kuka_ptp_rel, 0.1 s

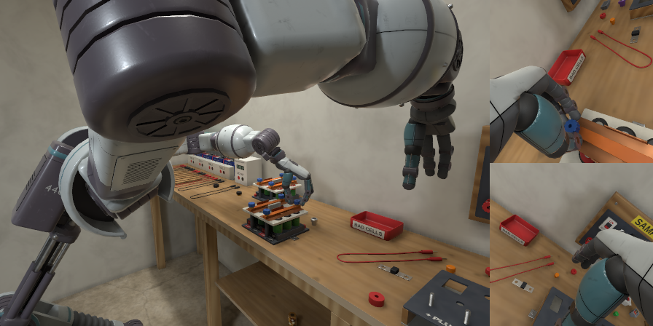R joints 59 118 -21 103 115 -54 2, 582 -637 312, 0 0 -100, 100 0 0, 119, tips 21 -14 152, 30 130 154, 6 130 155. L joints 123 19 -86 104 66 -66 46, 695 -194 112, 0 0 -100, -72 69 0, 19, tips 21 -38 153, 34 -77 155, 9 -77 155. Torso joints 346. Base. Camera -54 -834 464, 60 77 -20, 78 -62 -3

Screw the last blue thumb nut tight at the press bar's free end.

L: GRIP(3.7)
L: SET_thumb({thumb_x 0.0, thumb_y 1.5, thumb_z -0.7})
L: SET_index({index_x -0.9, index_y -1.4, index_z -0.8})
L: SET_middle({middle_x 0.0, middle_y -1.7, middle_z -0.6})
